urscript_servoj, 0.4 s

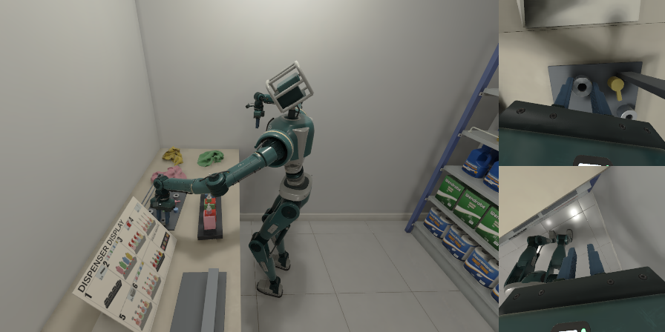R joints 126 80 -108 126 -75 100 35, 333 -333 281, 0 0 -100, 18 -98 0, 22. L joints 58 55 -66 58 -115 80 101, 505 531 32, -3 20 -98, 99 14 0, 32. Torso joints 440. Base. Camera -207 1205 883, 31 -81 -50, -93 -38 4
servoj([2.1940, 1.3973, -1.8935, 2.1905, -1.3158, 1.7420, 0.6193]) # right
rq_move(205) # right
servoj([1.0173, 0.9631, -1.1540, 1.0136, -2.0075, 1.4019, 1.7553]) # left
rq_move(180) # left
set_torso([0.440])
set_base([0.000, 0.000, 0.0000])

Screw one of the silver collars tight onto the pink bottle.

servoj([1.1011, 1.1267, -1.1085, 1.2932, -1.9655, 1.6009, 1.8069]) # left
rq_move(194) # left
